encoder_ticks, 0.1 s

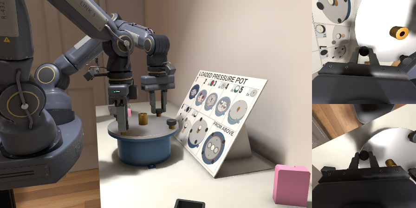R joints -26 8 -19 128 -23 49 37, 321 -205 129, 0 0 -100, 24 97 0, 29. L joints -11 54 39 84 -48 74 -13, 457 -52 130, 0 0 -100, -98 -20 0, 29. Torso joints 465. Base. Camera 288 -844 327, 19 96 -21, 98 -21 -3
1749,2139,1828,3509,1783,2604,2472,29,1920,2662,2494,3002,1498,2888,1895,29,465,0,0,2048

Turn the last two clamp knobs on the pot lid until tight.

1720,2142,1797,3509,1790,2602,2802,20,1950,2686,2552,3003,1452,2915,1586,20,466,0,0,2048
